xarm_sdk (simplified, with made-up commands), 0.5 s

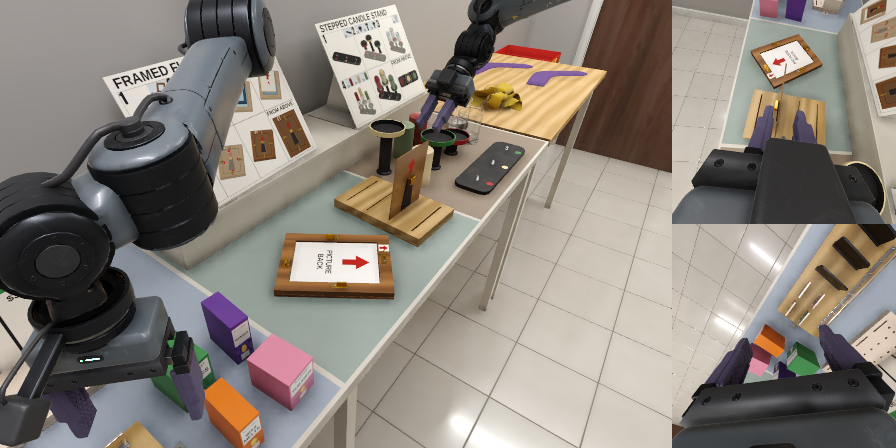R 598 -227 209, 2 4 -100, 25 -97 -3, 94. L -110 102 221, 63 -45 -64, -58 -81 0, 31. Base. Camera 796 -18 589, -80 -8 -59, -10 99 0
right.set_servo_cartesian([598.4, -227.0, 209.4, -178.3, -1.7, 14.5])
right.set_gripper_position(850)
left.set_servo_cartesian([-109.8, 102.4, 221.2, -180.0, -50.2, -35.5])
left.set_gripper_position(276)
base.move(0.0, 0.0, 0.0)

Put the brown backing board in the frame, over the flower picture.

right.set_servo_cartesian([598.6, -227.1, 209.5, -178.3, -1.7, 14.5])
left.set_servo_cartesian([-86.3, 84.9, 196.0, -180.0, -50.2, -35.6])
